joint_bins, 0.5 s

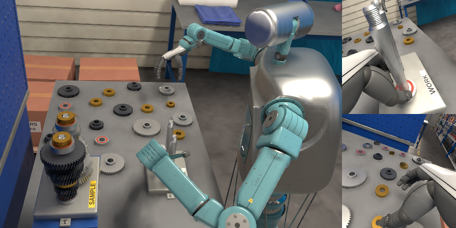R joints 26 67 -4 123 80 -68 32, 470 -282 134, -7 42 -91, 98 17 0, 75, tips 15 2 125, 21 92 126, 4 92 125. L joints 39 54 -25 113 99 -83 -18, 395 208 64, -38 -18 -91, -42 91 0, 16, tips 17 -25 124, 16 -69 125, 6 -43 74. Torso joints 221. Base. Camera 349 1076 879, 6 -82 -57, -99 -14 10

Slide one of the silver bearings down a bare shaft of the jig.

129 128 127 127 128 128 128 200 128 128 128 128 128 128 128 128 128 122 126 125 123 123 133 120 0 129 121 126 129 136 126 129 128 124 128 128 128 128
